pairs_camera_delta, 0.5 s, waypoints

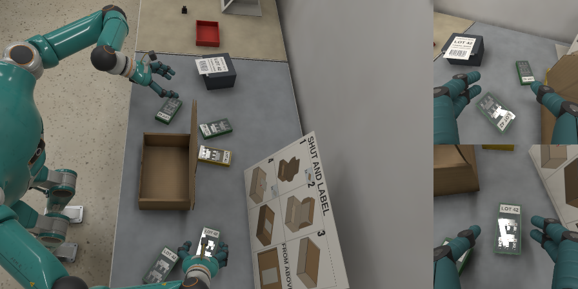R -33 287 970, 7 -15 99, 99 13 -5, 75, tips 0 -47 146, 12 45 147, -12 45 147. L -147 -196 1133, 73 20 65, 25 81 -54, 75, tips 0 47 145, 12 -45 147, -12 -45 147. Base. Camera 1045, 13 -52 -85

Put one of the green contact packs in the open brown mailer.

R: position x=+0 y=+0 z=+1 grip=+1 thumb thumb_x=+0 thumb_y=+0 thumb_z=+0 index index_x=+0 index_y=+0 index_z=+0 middle middle_x=+0 middle_y=+0 middle_z=+0 | L: position x=-17 y=+40 z=+55 rotation rx=+3.4 ry=-28.2 rz=-18.8 thumb thumb_x=+0 thumb_y=+0 thumb_z=+0 index index_x=+0 index_y=-1 index_z=+0 middle middle_x=+0 middle_y=-1 middle_z=+0 | base forward=+0 left=+0 turn_left=+0.0
